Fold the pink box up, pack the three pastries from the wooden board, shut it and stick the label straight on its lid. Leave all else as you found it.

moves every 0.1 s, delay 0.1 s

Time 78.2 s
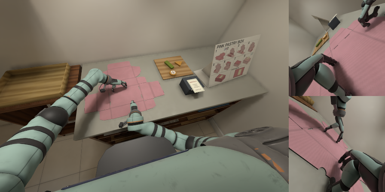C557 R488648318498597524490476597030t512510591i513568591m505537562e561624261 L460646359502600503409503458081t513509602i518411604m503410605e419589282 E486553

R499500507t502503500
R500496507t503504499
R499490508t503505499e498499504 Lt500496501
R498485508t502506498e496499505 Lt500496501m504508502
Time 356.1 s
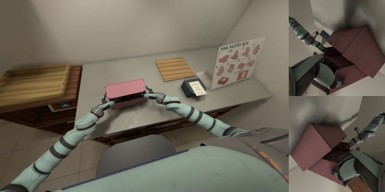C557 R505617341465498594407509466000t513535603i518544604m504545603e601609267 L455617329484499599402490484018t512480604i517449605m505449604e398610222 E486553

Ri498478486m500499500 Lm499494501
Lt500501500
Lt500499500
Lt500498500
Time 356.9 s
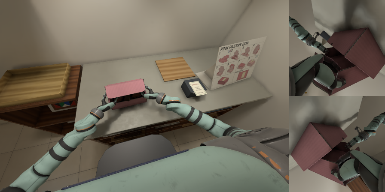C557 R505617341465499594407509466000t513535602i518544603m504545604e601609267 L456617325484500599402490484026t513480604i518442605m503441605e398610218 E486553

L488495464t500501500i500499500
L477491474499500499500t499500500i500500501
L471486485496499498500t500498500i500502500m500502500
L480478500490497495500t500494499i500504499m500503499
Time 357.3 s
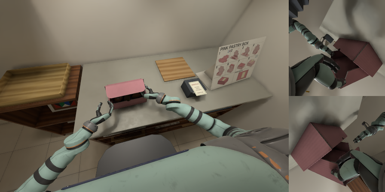C557 R505617342465498594407509466000t513535602i518544604m504545604e601609268 L451615310484501599402490484026t513480604i518441605m503441605e395605203 E486553

L492472512484495493500t500499500i500503500m500502500
L499470518480495492500t500497500i500502500m500501500
L501469520479495491500t501489497i500508498m500504499
Rt498520490 L503470520479495492500t500498500i500502500m500502500
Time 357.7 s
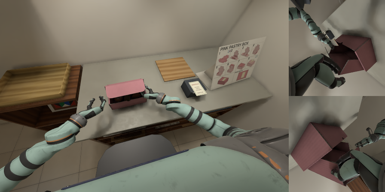C557 R505617342465498594407509466000t513535602i518544603m504545604e602610267 L445605313479525595402496480020t513477604i518445605m503444605e381591216 E486553

L505472520479496492500t500495499i500504499m500503499
L509478523478497492500t499504502i500498501m500501501
L514485525477498493500t500499500i500501500m500501500
L519491527477499493500t501488497i500508498m500504499
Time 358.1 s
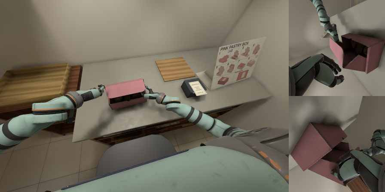C557 R505617342465499594407509466000t513535603i518544603m504545604e601610267 L447596321478552582403500474011t513471603i518449604m503447604e376577241 E486553

L522494528477500493500t501500500i500499500m500501500
L522495529477501493500t501495499i500502500m500502500
L522496529478501493500t499505502i500497502m500500501
L522496528478500493500t499500500i500501500e528488541
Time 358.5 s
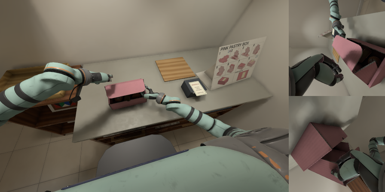C557 R505617341465499594407509466000t513535603i518544603m504545604e601610267 L456594335484582555404500473006t514468603i518451604m503449605e383567264 E486553

L522498528478500493500t500492498i500506498m500503499
L520504525482500494500t500500501i500501500m500501500
L517512520487500496500t500497499i500503499m500502499
L514523515493500498500t500506502i500497502m500499501
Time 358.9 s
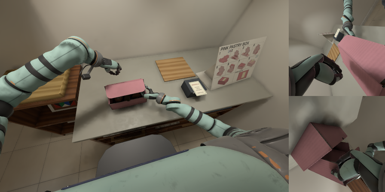C557 R505616341465499594407509466000t513535603i518544603m504545604e601610267 L465594345492595529404500473000t513465602i518454604m503451605e396563280 E486553

L512532510498500499500t500505501i500497501
L510532506
L508528503
L505521496
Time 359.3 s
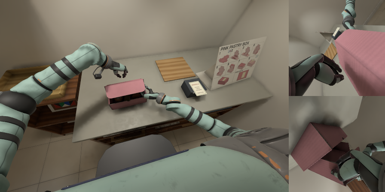C557 R505616341465499594407509466000t513535603i518544603m504545604e601610266 L472607352495598519404500474007t513470604i518451605m503450605e405569284 E486553

L503514491
Rt499520491 L502507493
hold
hold
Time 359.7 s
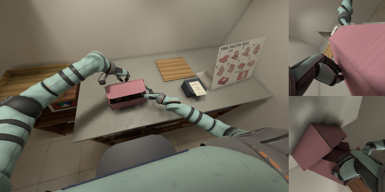C557 R505617341465499594407509466000t513535603i518544603m504545604e602610266 L474614350495598520404500473007t513471604i517452605m503450606e406573283 E486553

Li501498501
Rt499515493i499483490m500499500
Rt499505498i500494497 Li501497501
Rt500499500i500501500m500501500
Rt500499500i500501500m500501500 Li502496502
Rt499498500i500501500m500502500 L499502497
Rt499498500i500502500m500503500
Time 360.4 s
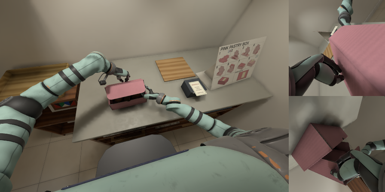C557 R505617341465499594407509466001t514533603i518547604m504547604e601610266 L474614350495598520404500473007t513471604i517452605m503450606e405573283 E486553

Rt499496500i500503500m500504500 Li501496501
Rt500497500
Rt500496500m500503500
Rt500496501i500502501m500502501 Li500496501
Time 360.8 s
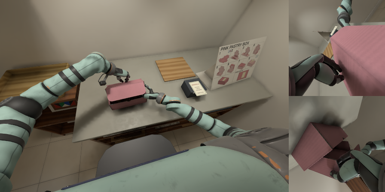C557 R505617341465499594407509466008t513530603i518549604m504550604e602609267 L474614350495598519404500473008t513471604i518451606m503450606e405573283 E486553

Rt500494501i500505501m500504501
Rt500493501i500508501m500507501
Rt500494501 L500500499i500496500
hold
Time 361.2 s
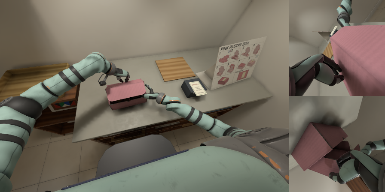C557 R505617341465499594407509466018t513524604i518555605m504555605e602610267 L474614350495598519404500473008t513471604i518450606m503450606e405573283 E486553

Rt500498500
hold
Li500498501
hold
R501498496 Li500499501
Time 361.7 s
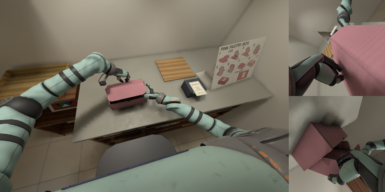C557 R505617341465499594407509466026t513520604i518558605m504559605e602609266 L474615350495598519404500473009t513471604i518449605m503450606e405574283 E486553

R507499480
R514499462
R517499454
R514498456499501500500t500502500i500498500m500498500 Li501500500
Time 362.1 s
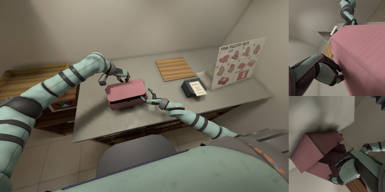C558 R509617330465499594407509466026t513520604i518558605m504559605e605609258 L474615350495598519404500473009t513471604i517449606m503450606e405574283 E486553

R504493467494502499500t500506499i500496499
R493488480489502499500t500502500i500498500
R486485488485503499500t500503500i500498500e478515488
R484484492484504498500t501511497i500493498m500496499 Li500501500
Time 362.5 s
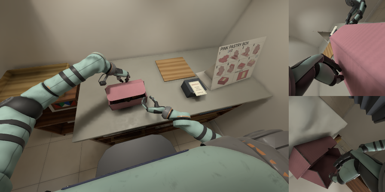C557 R509614318468511594406507468020t513523604i518556605m504557605e606609244 L474614350495598519404500473009t513471604i518449606m503450606e405574283 E486553

R486486493486503498500t500503500i500497500m500495500
R490489495489502499500t500501501i500498501
R491491496491503499500t500501500i500500501m500499500e464516490
R490490497491502499500t500498500m500499500e424521459
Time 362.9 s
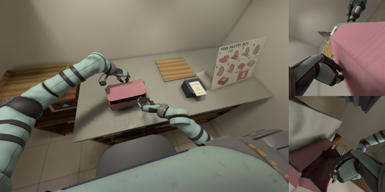C557 R504610316473530592404503471012t513528604i518552605m504552605e594617242 L474615350495598519404500473008t513471604i518450606m503450606e406574283 E486553

R484487498491501499500t500502500i500498500e413516466
R475485501492501499500t501512496i500491497m500495498e442510505
R468486509495501499500t500501501i500499500m500498500e471508537 Li499500499
R466488515498501500500t500507498i500494498m500497499e485505549
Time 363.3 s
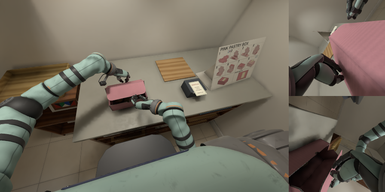C557 R496605316476541588404500473002t513534602i518546604m504550604e565623235 L474615350495598520404500473008t513471604i518450606m503450606e406574284 E486553

R473496513t499494502i500503501m500501501e496502540
R482506508i500503501e505500527
R491512502i500505502e515499516 L501499496
R498516498t500498501i500504502e521498510 L501500495i501499501
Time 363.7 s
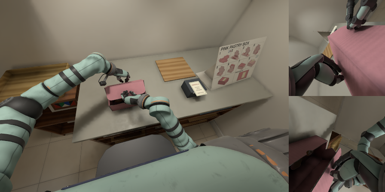C558 R485605321476542587403500474006t513530604i518548604m504550605e562625250 L474615350495598519404500473008t513471604i517451604m503450606e406574283 E486553

R500516499e522497510 L501501496
R500516501e520497512 L501501497
R499514503i500502500e513497509 L501501497
R499512505e507499505 L501501498
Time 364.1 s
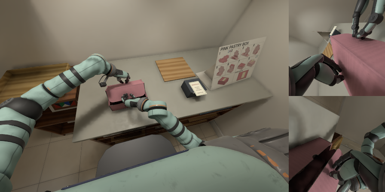C557 R484613321476542588403500474009t513529605i518550606m504550605e570624255 L474616349495598519404500473008t513471604i518451605m503450606e405574282 E486553

R499511505 L501500498
R499511505 L501501497
R499510503i501500500 L501501497
R500510502i500499500 L501502497
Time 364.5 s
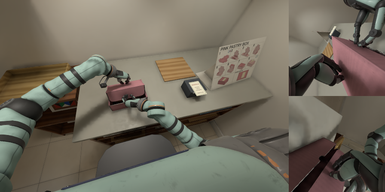C557 R484618324476542588404500474009t512529605i518551606m504550604e573623256 L475617348495598519404500473008t513471604i518451605m503450606e405575282 E486553

R500512500 L501503496
R501513499i500499500 L501504495
R501514498m499501502 L501505495
R501513498m499502502 L501505496
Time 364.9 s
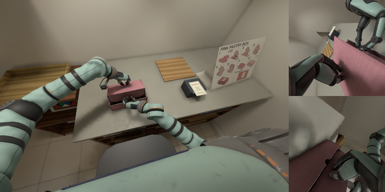C557 R484624323476542587404499474008t513529605i518550606m504549604e574623255 L475618347495598520404500473008t513471604i518451605m503450606e405576281 E486553

R501508499 L501503497
Rm500502502 L501501498
Rm500502502 Li501499501
hold
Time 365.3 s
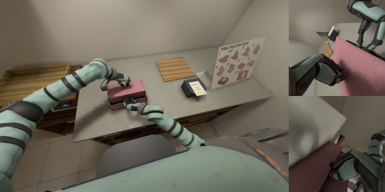C557 R484627323476542587404500474008t513529605i518550606m503549605e576623253 L475620346495598520404500473008t513471604i518451605m503450606e405577281 E486553

Rm500503502
Rm500503501 L500500498
L500500493i500498500
L499502488500501500500i500498500
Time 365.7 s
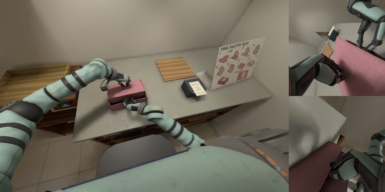C557 R484627323476542587404500474008t513529605i518550606m503549605e576623253 L475619346495598520404500473008t513471604i518451606m503450606e404577281 E486553

Rm500503501 L499504489
R500497499 L500506492
R502496491 L501507495
R506496482500501501500t500499500m499503501 L501507496
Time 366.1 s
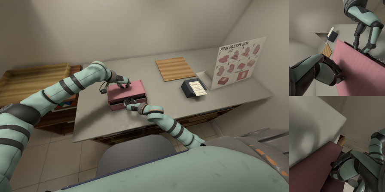C557 R484627322476542587404500474009t513529605i518550606m504550606e576623253 L475621343495598520403501474008t513471604i517451605m503450606e403578279 E486553

R516496481500503504500 L500507496i502498501
R528496485501506508500i500501500 L501507496
R539496491501509512500t500499500m500500499 L501506497
R547496497501512515500 L501506498
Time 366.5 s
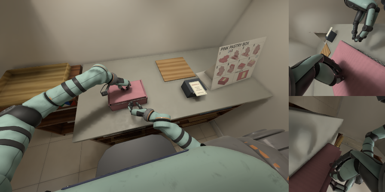C557 R494626315478540589402491480011t512528605i518550606m503553606e582621242 L475624341495598520403500474008t513471604i518450606m503450606e403579278 E486553

R551497500501513517500t500498500i500502500 L501506498
R552497501501514517500 L500506499i500498500
R552497502501514517500t500498500i500503500m500502500 L500504499
R552497501501514517500i500501500m500501500 L499503499
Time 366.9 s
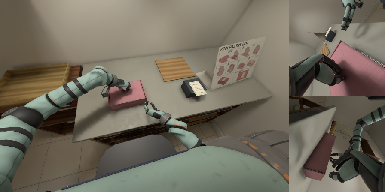C557 R516625316486536592406467499014t512526605i518552606m503552605e593614225 L475626341495598520403500474008t513471604i518451605m503450606e403581278 E486553

R551498501501514517500t500497500i500502500m500502500 Li500498501
R551498502501514517500t500499500i500501500 L499501499
R551497502501514517500t500497500i500503500m500503500e503486478 L499491499i500498501
R551496501501515517500t500499500i500501500m500501500e501487481 L498478500
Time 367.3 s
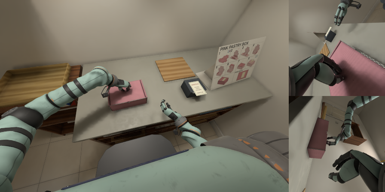C557 R539624316496533594419444516018t512524605i518554606m503554605e597606213 L475626341495598519403500474008t513471604i518450606m503450606e403581278 E486553

R552496501501515517500t500497500i500503500m500503500e498490483 L491473499501500500500i499500500
R552497501501514517500t500499500i500501500m500501500 L481477496502500501500i500501500
R551497501501514517500t501497500i500503500m500503500 L470483495503500501500
R551496501501515517500t501499500i500501500m500501500 L461487494504500501500
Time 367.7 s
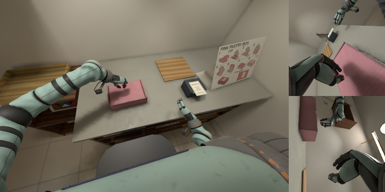C557 R562623317506533594441425530022t512522605i518557606m503557605e599600206 L469616340494597522403500474009t513471604i518449606m503450606e398576277 E486553

R551496501501515517500t500497500i500503500m500503500 L457489494504500501500
R551496501501514517500t500499500i500501500m500501500 L457490494504500501500
R551497501500514516500t500497500i500503500m500503500 L458490494504500501500
R548497501500514516500t500499500i500501500m500501500 L460490494504500502500
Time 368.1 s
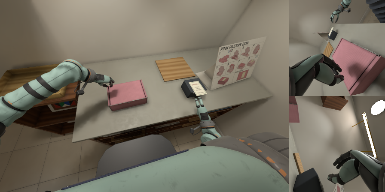C557 R585622318517535592469413538027t513520605i518559606m503559605e598599202 L450612338493596528403501474008t513471604i518450606m503450606e387572267 E486553

R540497500501512513500t500497500i500502500m500502500 L466492494503500502500
R530497500501509510500 L474493495502500501500
R517498500500505506500 L485495497
hold
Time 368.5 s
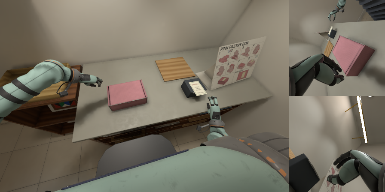C557 R601621318523538590490409541032t513517605i518561606m503561605e595599201 L437609337492594533403500474008t513471604i518450606m503450606e380569258 E486553

L500499500
hold
R500499500t500501500
R499504506e501505508
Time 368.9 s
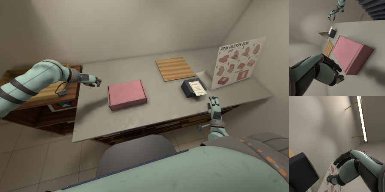C557 R601621318524538589491409541032t513517605i518561606m503562605e595600201 L436609337491594532403500474008t513471604i518450606m503450606e379568257 E486553

R498511514i500499500m500499500e501511516
R498516520e499515521
R497517522t500501500i500498500m500498500e498517523
R496513521e498515521
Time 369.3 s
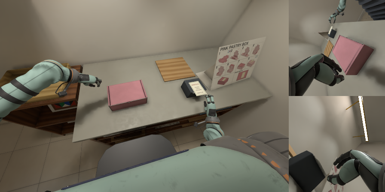C557 R600628326524538589491409541031t513518605i518561606m503561605e595604208 L436609337491594532403500474008t513471604i518450606m503450606e379569257 E486553

R496507518t500502500i500498500m500498500e497512518
R496502516e496509515
R497500515e496508514
R498499510e498505509
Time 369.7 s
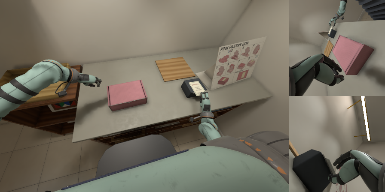C557 R599631334524538589491409541027t513519605i518559606m503559605e594610216 L436609337491594532403500474008t513471604i518450606m503450606e379568257 E486553

Re499502503
hold
Rt500503500i500497500m500497500
Rt500506500i500494500m500495500
Ri500494500m500495500
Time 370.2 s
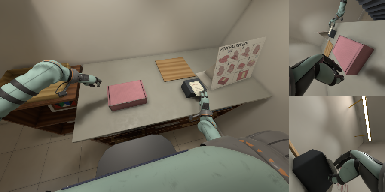C557 R598631336524538589491409541025t513520605i518558606m503558605e593611218 L436609337491594532403500474008t513471604i518450606m503450606e379568257 E486553

Rt500505500i500494500m500495500
Rt500505500i500494500m500495500
Rt500505500i500494500m500495500
Rt500506500i500498500m500494500
